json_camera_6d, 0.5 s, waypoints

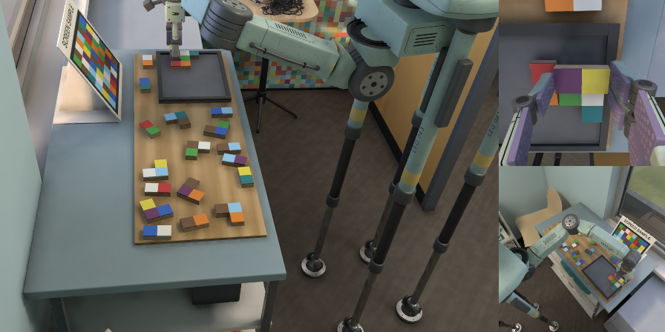R -217 -351 1590, -9 74 67, -15 -67 73, 55. Base. Camera 879, 9 -74 -66
{"arm": {"position": [-0.217, -0.351, 1.590], "rotation": [-0.985, 0.034, -0.170, -0.149, -0.670, 0.727], "gripper": 0.055}, "base": [0.000, 0.000, 0.000]}

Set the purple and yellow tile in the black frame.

{"arm": {"position": [-0.218, -0.343, 1.597], "rotation": [-0.985, 0.034, -0.169, -0.148, -0.670, 0.728], "gripper": 0.046}, "base": [0.000, 0.000, 0.000]}
